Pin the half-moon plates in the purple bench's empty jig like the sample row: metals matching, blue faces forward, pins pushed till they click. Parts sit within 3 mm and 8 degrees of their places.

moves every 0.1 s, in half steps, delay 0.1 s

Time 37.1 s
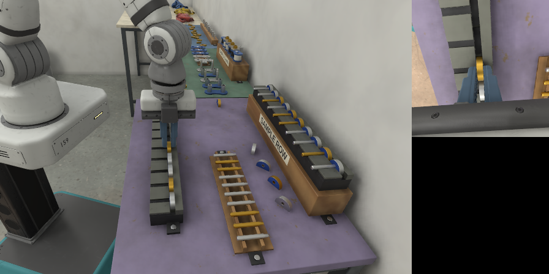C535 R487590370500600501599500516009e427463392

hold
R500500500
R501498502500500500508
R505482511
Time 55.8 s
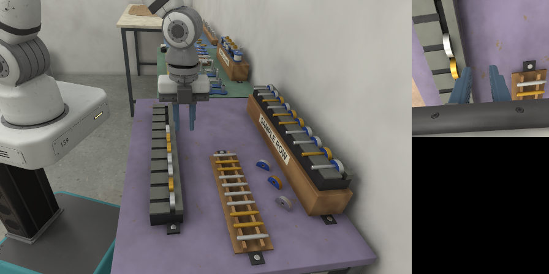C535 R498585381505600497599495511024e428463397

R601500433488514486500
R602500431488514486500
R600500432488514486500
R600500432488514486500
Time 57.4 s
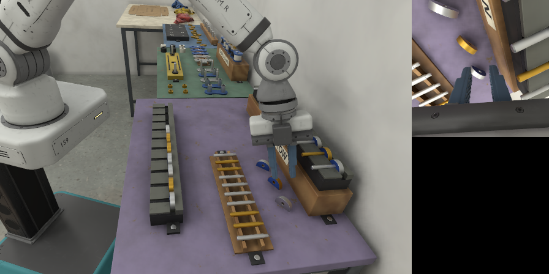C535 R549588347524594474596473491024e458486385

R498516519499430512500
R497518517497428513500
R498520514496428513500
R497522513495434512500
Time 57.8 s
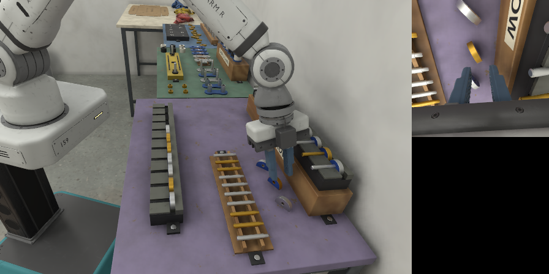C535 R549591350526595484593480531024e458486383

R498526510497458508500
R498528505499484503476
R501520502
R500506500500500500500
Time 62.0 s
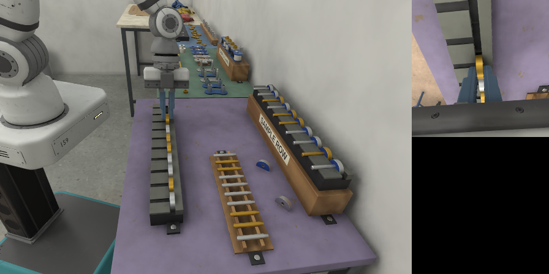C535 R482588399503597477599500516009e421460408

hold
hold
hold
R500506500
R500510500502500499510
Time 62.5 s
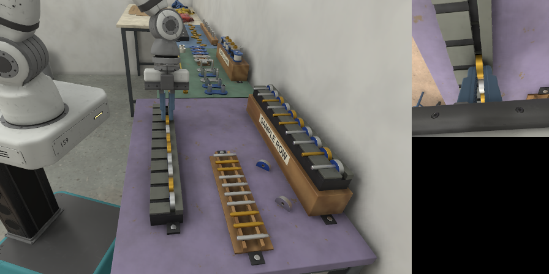C535 R482589399503597477599501516009e422460408

R500510500500500500507
hold
hold
R504502500500500500510
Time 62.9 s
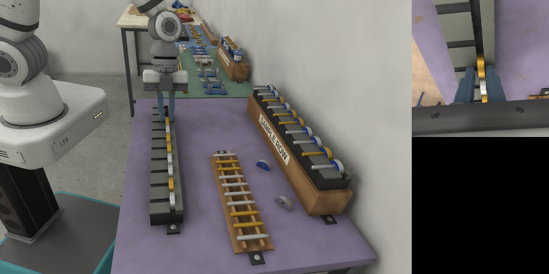C535 R482590399503597477599500516014e422460408

R508486498
R519468493502500499500
R543466474503500496500
R574482456504500496500
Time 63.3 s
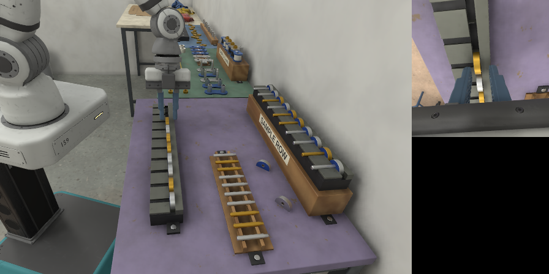C535 R484587399504597477599500516024e421460408

R596498445506502495500
R599502443506502495500
R597500444506502495500
R597500444505502493500
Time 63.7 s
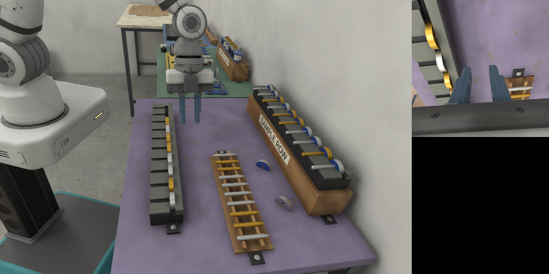C535 R500585389506598481599497515024e430463404

R599500443505502493500
R597500444505502493500
R599500443505500493500
R599502443507500492500
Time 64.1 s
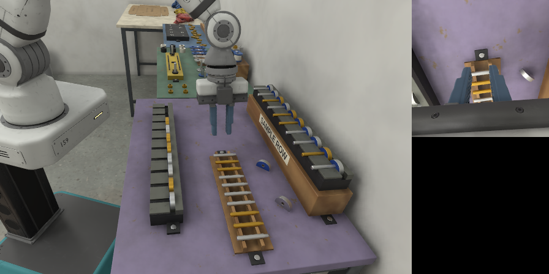C535 R520585378510598485599492513024e442470398

R596502445507500492500
R590504448506502495500
R571510459503502496500
R548516471501500497500
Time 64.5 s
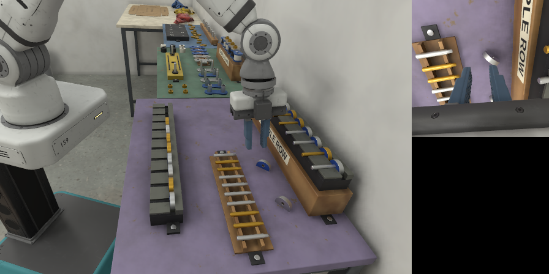C535 R540586367514598490598488513024e454480391

R522512487
R506504495501500497500
hold
hold
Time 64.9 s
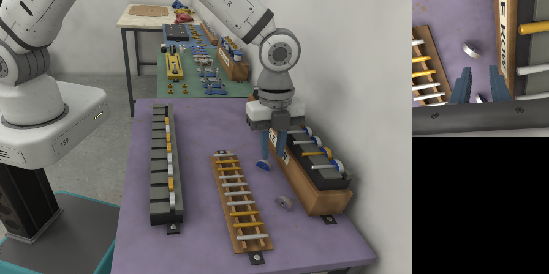C535 R546588363515598490598486512024e459485388

hold
R498506505500470500500
R496512511500440500500
R495518512500422500500
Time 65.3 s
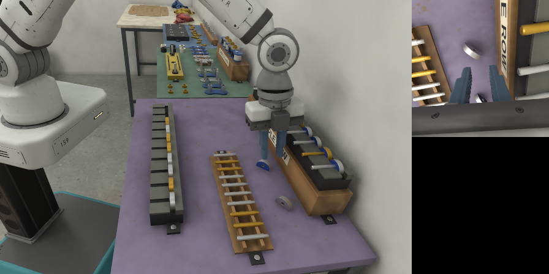C535 R546588363516598491597486518024e458485388

R495518512500420500500
R494518510502418499500
R495520507502424499500
R496526504500450500500
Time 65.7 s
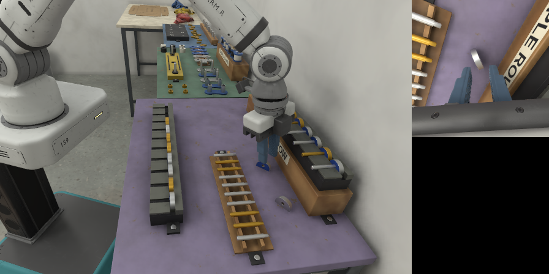C535 R545592366518598501573486567024e458485386

R497530504500478500476
R499520503
hold
hold
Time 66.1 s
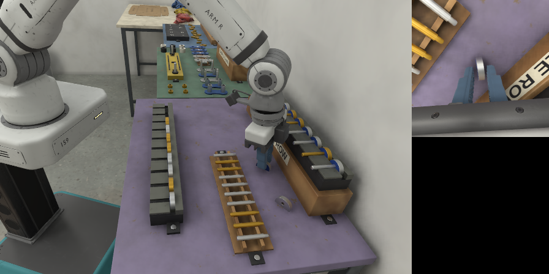C535 R544597366517598505556486581013e460488385

hold
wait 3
R500476500
R498448501500504500500
R485420510498512501500
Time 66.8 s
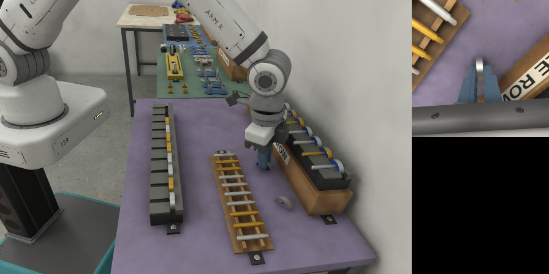C535 R545596366517598505556486581009e460487385

R468412521496522502500
R439432540496528504500
R418462555496532504500
R405488566496534506500
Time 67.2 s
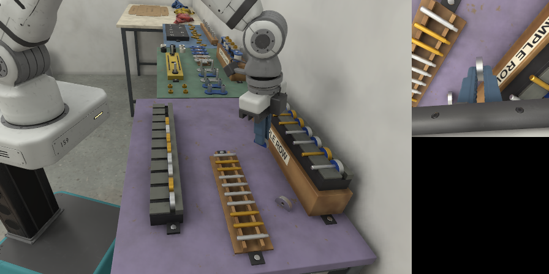C535 R538580370517599501567488573009e450477390

R402496567496534506500
R402500567496534506500
R402498567496534506500
R402498567496534506500
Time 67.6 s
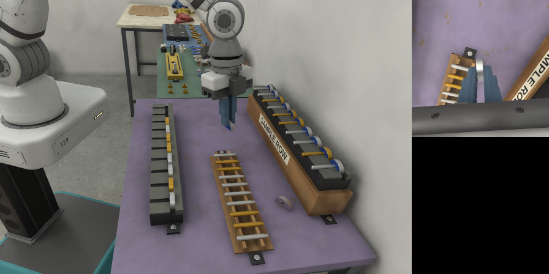C535 R519579383513599495582492556009e436467398

R402498567496534506500
R402500567499534507500
R402500567499534507500
R405508566499532507500
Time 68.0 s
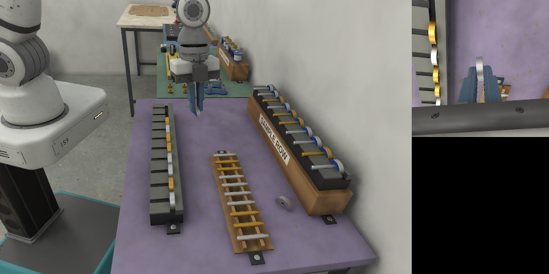C535 R499579397508599490594496535009e424461405

R412516560498528505500
R437530543500518504500
R465538524
R489530510
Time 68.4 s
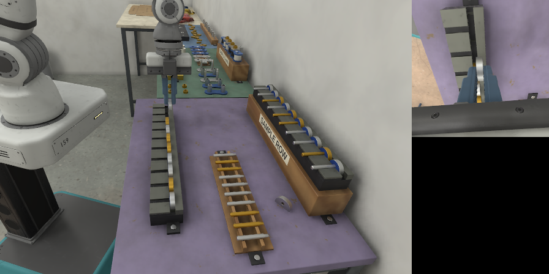C535 R482582408503599488599499517009e415458409

R497512504
hold
hold
hold
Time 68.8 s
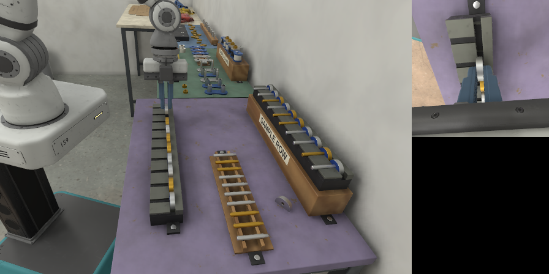C535 R480586410502599488599500517009e417459409

hold
R500504500
R502508499
R500512500
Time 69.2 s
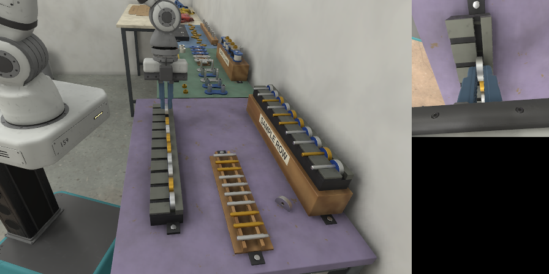C535 R480586410502599488599500517009e417459409

R500510500
R502506499
R504504500
hold
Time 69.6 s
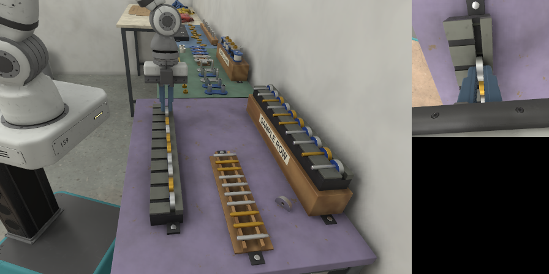C535 R480588410502599488599500517009e419460409

R503504501
R503506501
R503506501
hold
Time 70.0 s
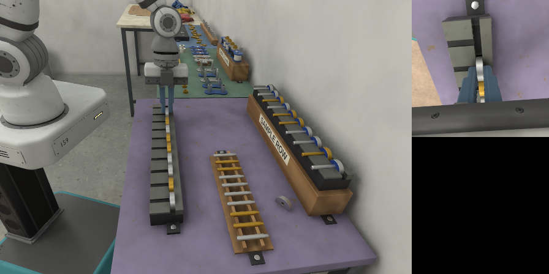C535 R481589410501599488599501516009e420460409

hold
R502506499
R502512499499500498510
R500510500500500500507
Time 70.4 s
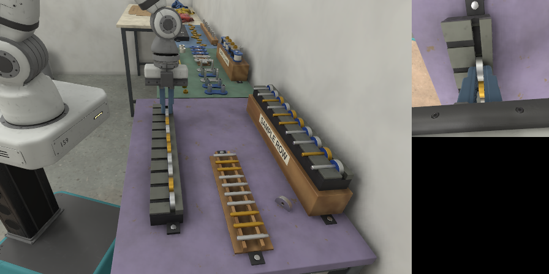C535 R481590409502599488599500516009e421460410

hold
hold
R504502500499500498507
R509484495
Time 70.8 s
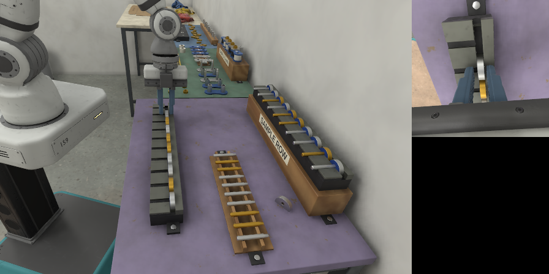C535 R480590409501599488599501516017e421460410

R517466485
R539466458502500499500
R561484431501502497500
R577498414500502496500
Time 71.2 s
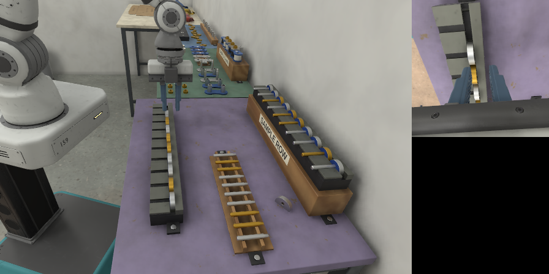C535 R486585404503599489599499516024e420460408

R580500410500502496500
R580500410502502495500
R580502410502504495500
R580502410499504494500
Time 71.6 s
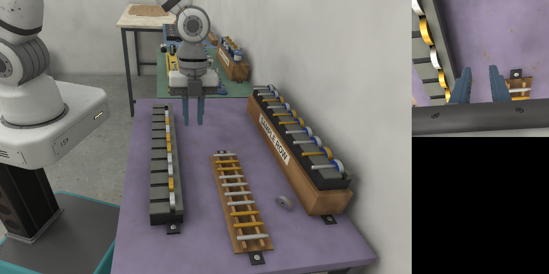C535 R502585386505599490599496515024e430464402

R580500410499502494500
R580500410499502494500
R580500410499502494500
R580500410499502494500
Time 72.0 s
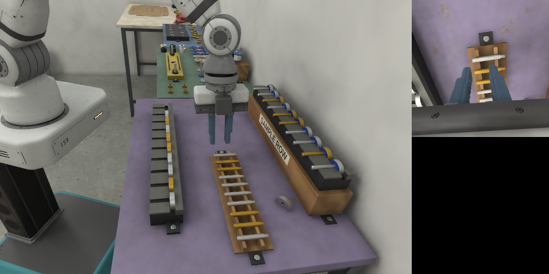C535 R518585368508599490599493512024e440470393

R580500410499502494500
R580500410501502493500
R578500411501504493500
R578502411
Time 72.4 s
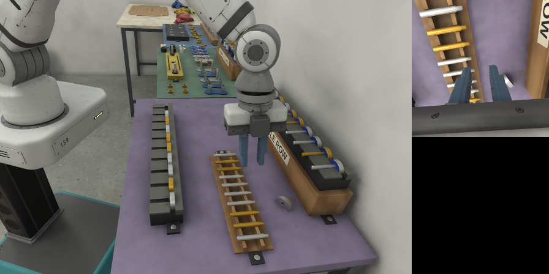C535 R535585350512599490599489511024e451479384

R577504417500502496500
R561510434
R540516455
R518512478
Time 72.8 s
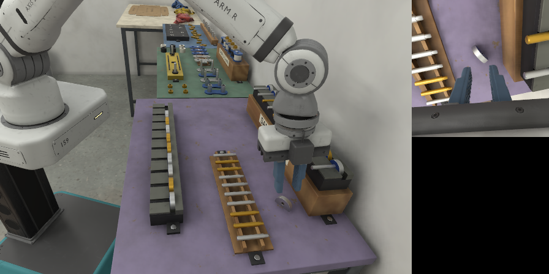C535 R548587335514599490599487509024e460492375

R505504493499500498500
R500498500
hold
hold
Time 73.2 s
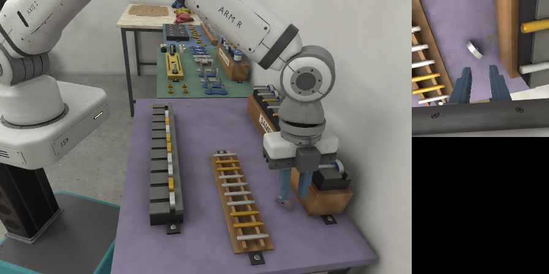C535 R550588333515598490599486510024e462495373

R498500514500504500500
R497500526499506498500
R497500524
hold
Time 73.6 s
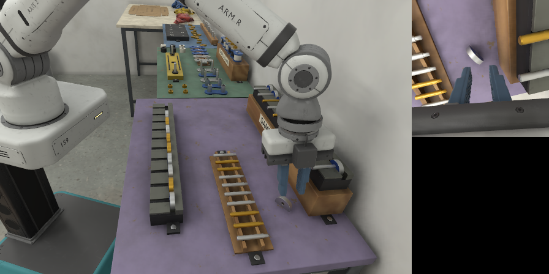C535 R550588337515598489599486507024e462494375

R499498498
hold
hold
hold
R500510500500468500500
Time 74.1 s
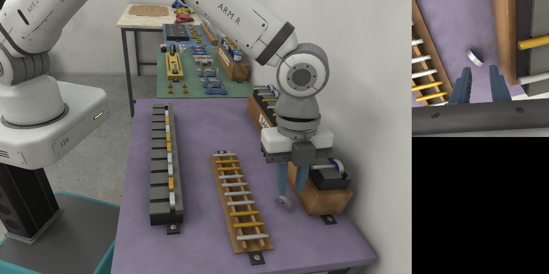C535 R550588337515598489599485507024e462493375

R500520500500434500500
R497526499500412500500
R498526501500414500500
R499532503500440500500
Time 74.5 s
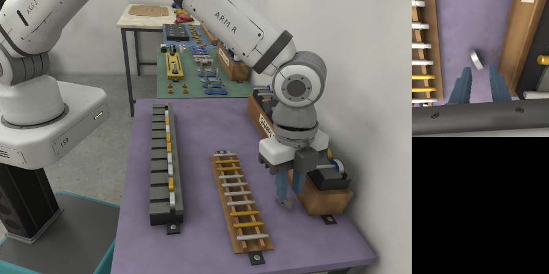C535 R550591337518598495590486542024e462495373

R500534500500470500476
R500522500
hold
hold
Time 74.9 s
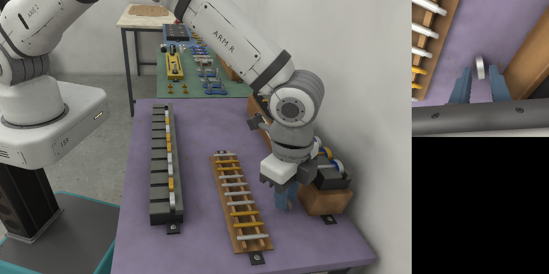C535 R550597337518598500574486565024e463498371

R500500500
hold
hold
hold
R500478500500498500500
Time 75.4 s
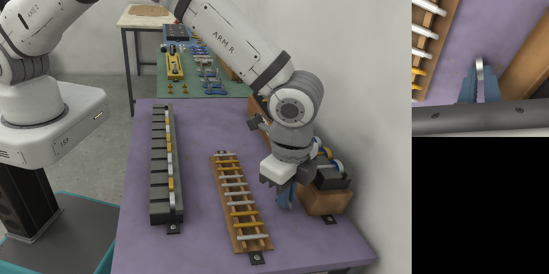C535 R550597337518598500574486565009e463498371

R498452501500494500500
R490422512500476500500
R480412526498456501500
R459430552499438503500
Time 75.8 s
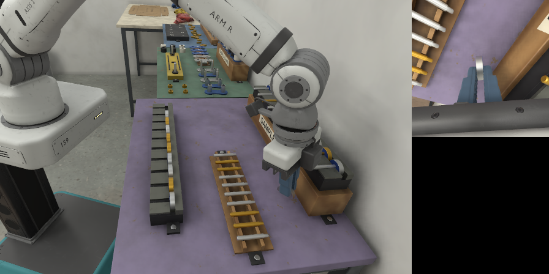C535 R548587338518598502567486573009e461494372

R441460574497428504500
R427484586496424502500
R424494590496422502500
R424498590498422501500
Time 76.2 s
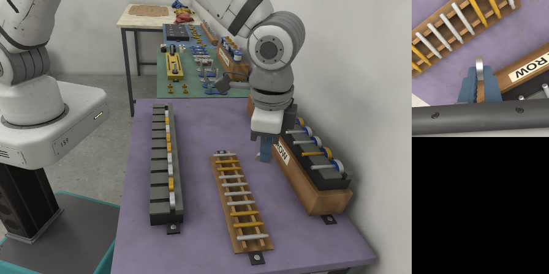C535 R536579353515599507524489596009e452482379

R426500589498422501500
R426498589497422499500
R424498590496422500500
R426498589497422499500
